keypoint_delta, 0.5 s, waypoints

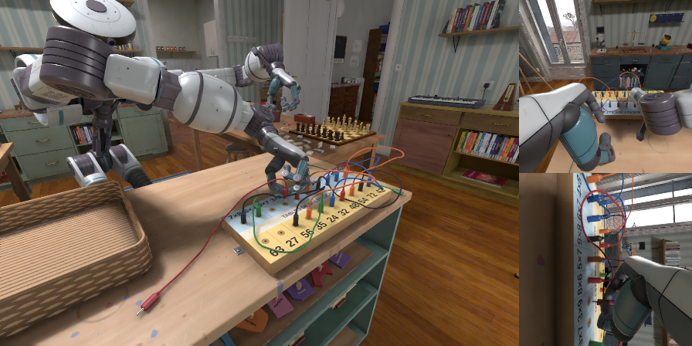R 64 301 535, -19 64 -75, 95 -8 -31, 0, tips 25 43 134, 27 69 136, 9 56 79. L 68 146 850, -27 88 -39, -82 0 58, 11, tips 24 -35 133, 26 -81 135, 8 -54 93. Camera 372, -1 41 91, 100 2 0

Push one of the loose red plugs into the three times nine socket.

R499505500498501501506500498t501505498i501495497m500499501 L500500500496500503504500498t501500500i500500500m500500500
